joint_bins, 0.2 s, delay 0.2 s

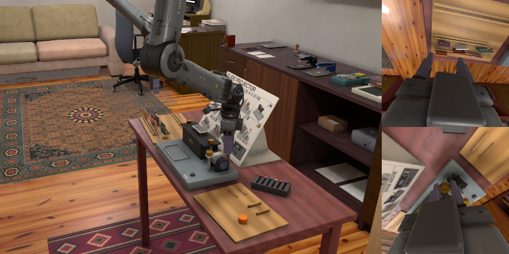R joints -22 8 -14 91 -4 -67 67, 251 -200 111, 0 -1 -100, -74 -67 0, 28. L joints 8 62 -56 94 -45 -30 82, 267 398 171, 0 0 -100, -27 -96 0, 59. Torso joints 728. Base. Camera -540 -1175 718, 50 77 -39, 84 -54 1

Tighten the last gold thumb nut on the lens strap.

140 148 109 126 95 133 97 77 128 128 128 128 128 128 128 161 128 128 128 128
